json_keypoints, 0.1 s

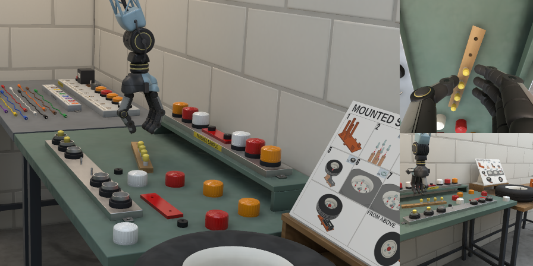R 735 166 954, 5 -2 -100, 97 -26 5, 31, tips 0 -28 176, 30 26 178, 0 26 178, -30 26 178. Camera -478 -1518 1448, 64 73 -24, 76 -65 5
{"arm": {"points": [729.2, 168.4, 1073.4, 710.1, 172.6, 952.3, 759.3, 159.6, 954.8], "thumb": [0.0, -28.2, 175.8], "index": [30.3, 25.7, 177.9], "middle": [0.0, 26.0, 178.1], "ring": [-30.3, 25.6, 177.9]}}

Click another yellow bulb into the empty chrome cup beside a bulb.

{"arm": {"points": [730.1, 166.9, 1065.1, 711.6, 171.2, 943.9, 761.2, 158.0, 946.7], "thumb": [0.0, -29.1, 175.5], "index": [30.3, 25.6, 177.9], "middle": [0.0, 26.1, 178.1], "ring": [-30.3, 26.0, 177.6]}}
